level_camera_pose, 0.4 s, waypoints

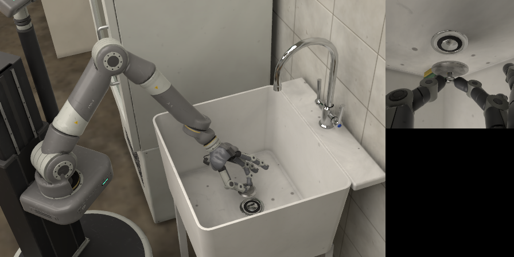R 91 1388 1289, 58 72 -38, 58 -4 81, 14, tips 0 -19 175, 30 97 176, 0 18 177, -30 97 176. Camera 2045, -5 65 76, 100 7 0
R523847572558572462558496581014t500500500i500500500m500500500r500500500

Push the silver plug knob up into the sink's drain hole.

R523851572558572462558496581000t500519492m500471487
